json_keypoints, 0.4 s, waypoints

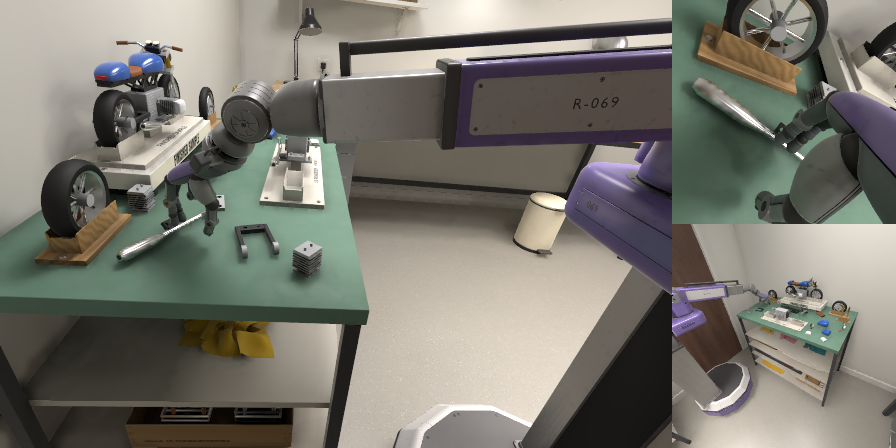R 740 -155 895, 0 0 -100, 88 -47 0, 50, tips 15 15 122, 24 80 123, 7 80 123, -9 32 78, -18 32 71. Base. Camera 566 376 1201, -11 -87 -48, -99 7 11
{"arm": {"points": [739.6, -154.8, 1015.2, 709.3, -138.2, 895.2, 770.5, -171.2, 895.3], "thumb": [15.0, 15.5, 122.2], "index": [23.7, 80.0, 123.3], "middle": [6.5, 80.1, 123.1], "ring": [-8.9, 31.6, 78.4], "little": [-18.5, 32.0, 70.5]}, "base": [0.0, 0.0, 0.000]}

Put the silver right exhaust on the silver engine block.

{"arm": {"points": [773.4, -173.0, 1000.8, 743.1, -156.3, 880.7, 804.6, -189.5, 880.9], "thumb": [15.0, 15.2, 122.2], "index": [23.7, 80.2, 123.3], "middle": [6.5, 80.2, 123.1], "ring": [-8.2, 31.0, 78.1], "little": [-18.3, 32.2, 70.4]}, "base": [-0.1, 0.0, 0.000]}
